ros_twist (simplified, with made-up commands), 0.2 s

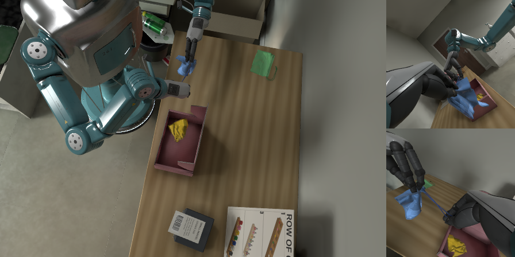R 490 3 1014, -19 33 -92, 86 51 0, 0, tips 13 45 124, 21 46 124, 4 46 125. L 443 109 1047, 29 -50 -82, -42 70 -58, 0, tips 13 -42 125, 22 -50 126, 6 -52 126. Base. Camera 751 -344 1919, -14 28 -95, 76 64 8

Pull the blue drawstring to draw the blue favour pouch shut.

right_twist: {linear: {x: 0.020, y: -0.094, z: 0.065}, angular: {x: -0.59, y: -0.37, z: -0.02}}
right_gripper: {position: 0.000}
right_thumb: {thumb_x: 0.000, thumb_y: 0.000, thumb_z: 0.000}
right_index: {index_x: 0.000, index_y: 0.000, index_z: 0.000}
right_middle: {middle_x: 0.000, middle_y: 0.000, middle_z: 0.000}
left_twist: {linear: {x: 0.000, y: 0.000, z: 0.000}, angular: {x: 0.00, y: 0.00, z: 0.00}}
left_gripper: {position: 0.000}
left_thumb: {thumb_x: 0.000, thumb_y: 0.000, thumb_z: 0.000}
left_index: {index_x: 0.000, index_y: 0.000, index_z: 0.000}
left_middle: {middle_x: 0.000, middle_y: 0.000, middle_z: 0.000}
cmd_vel: {linear: {x: 0.000, y: 0.000}, angular: {z: 0.00}}
